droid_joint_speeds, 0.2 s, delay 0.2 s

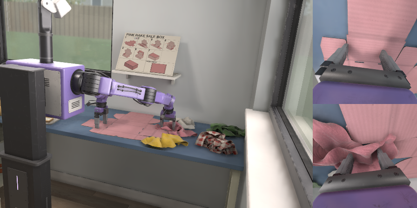R joints 72 50 93 50 -71 -70 14, 641 -472 17, 26 2 -97, -9 100 0, 70. L joints 78 5 80 76 -72 -90 10, 474 -60 15, 0 -1 -100, 100 1 0, 94. Torso joints 758. Base. Camera -1036 -935 629, 92 30 -25, 33 -94 7

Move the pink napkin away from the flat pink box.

[0.00, 0.00, 0.00, -0.01, 0.01, 0.00, -0.01, 0.26, 0.02, 0.03, -0.02, 0.04, 0.01, 0.02, 0.00, 0.00, 0.000, 0.000, 0.000, 0.00]
